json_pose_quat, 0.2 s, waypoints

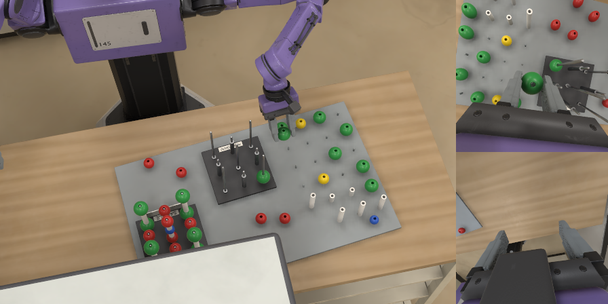R 528 -363 1089, 0 0 -100, 0 -100 0, 94. L 478 395 960, 41 8 -91, 18 -98 -1, 36. Base. Camera 1349 202 2542, -47 2 -88, 13 99 -4
{"right": {"position": [0.528, -0.363, 1.089], "rotation": [0.001, 1.000, 0.000, 0.000], "gripper": 0.094}, "left": {"position": [0.478, 0.395, 0.960], "rotation": [0.023, -0.973, -0.086, -0.214], "gripper": 0.036}, "base": [0.000, 0.000, 0.000]}

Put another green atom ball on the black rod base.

{"right": {"rotation": [0.000, 1.000, 0.000, 0.000]}, "left": {"position": [0.508, 0.333, 0.988], "rotation": [0.019, -0.973, -0.086, -0.216], "gripper": 0.027}}
